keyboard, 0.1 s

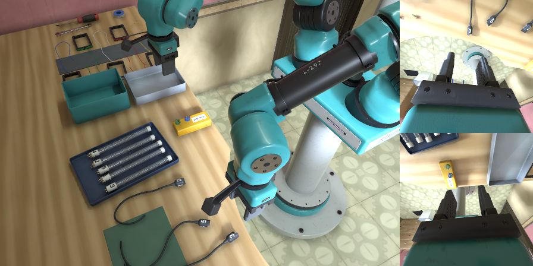R -109 590 769, 1 100 0, -50 0 87, 46. L 94 598 313, -2 100 -3, -47 2 88, 46. Camera 811, 0 76 65, 100 0 0

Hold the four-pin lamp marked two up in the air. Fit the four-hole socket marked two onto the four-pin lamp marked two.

R> a11 f17 s17 L> a14 f14 w16 e1
